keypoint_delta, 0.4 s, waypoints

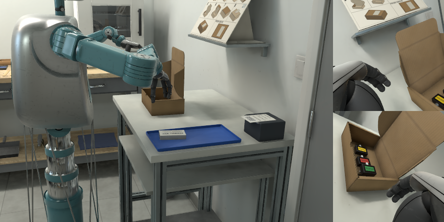R -22 407 1467, 0 100 0, 56 0 83, 82, tips 15 -1 124, 21 95 125, 4 95 126. L -149 329 1887, 27 88 -40, -96 26 -8, 80, tips 15 1 124, 21 -94 125, 4 -94 126. Base. Camera 1442, 0 30 95, 100 -1 0

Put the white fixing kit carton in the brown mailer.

R535525381543499479457500520t500499500i500500500m500500500 L500500500496502499504500500t500500500i500499500m500500500 B500500500
